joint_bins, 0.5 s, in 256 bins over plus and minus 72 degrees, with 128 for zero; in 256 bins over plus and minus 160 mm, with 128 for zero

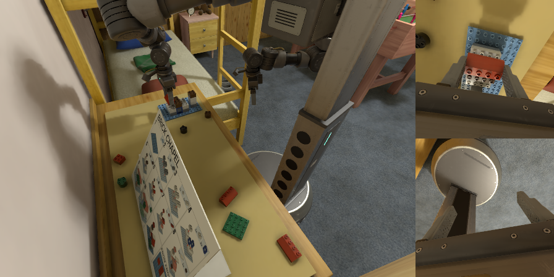R joints -2 -4 -53 97 -9 -110 20, 231 16 21, -11 -14 -98, 67 -74 3, 110. L joints 68 60 -102 105 -62 -18 27, 401 418 98, 0 0 -100, 97 -23 0, 62. Torso joints 856. Base. Camera -339 788 665, 54 -43 -72, -64 -77 -1

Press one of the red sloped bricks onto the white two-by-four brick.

128 128 128 128 128 128 128 255 126 127 128 125 130 128 126 123 128 128 128 128
